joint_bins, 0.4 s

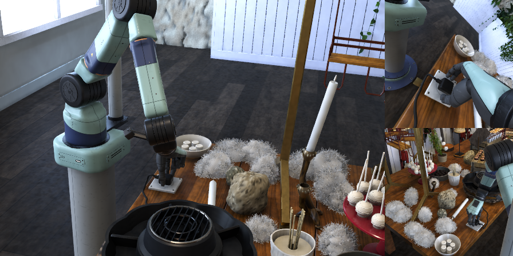R joints -80 38 -23 105 42 74 -155, 129 376 30, 1 0 -100, -99 -16 -1, 48, tips 15 15 124, 23 79 125, 5 78 125, -10 41 59, -22 41 53. Camera 1235 935 747, -84 -36 -41, -41 91 4

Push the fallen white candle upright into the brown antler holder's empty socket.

128 122 127 127 127 131 133 122 128 128 128 128 127 128 128 128 128 128 128 130 128 128 130
